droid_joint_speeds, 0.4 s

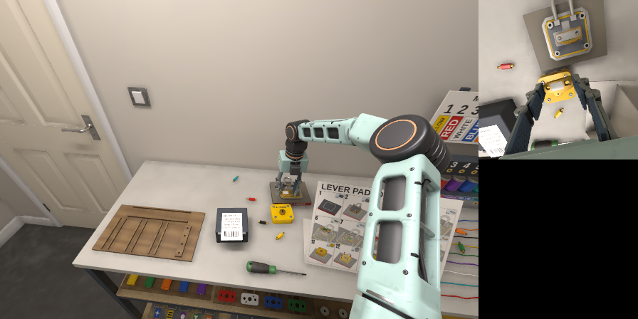R joints 23 62 46 76 -45 61 21, 626 32 117, -2 1 -100, 15 -99 -1, 54. Torso joints 446. Base. Camera 5 146 773, 77 10 -63, 13 -99 0

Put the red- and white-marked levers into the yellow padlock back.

[-0.28, 0.47, -0.07, -1.14, 0.06, 0.41, -0.49, 0.66, 0.000, 0.000, 0.000, 0.000]
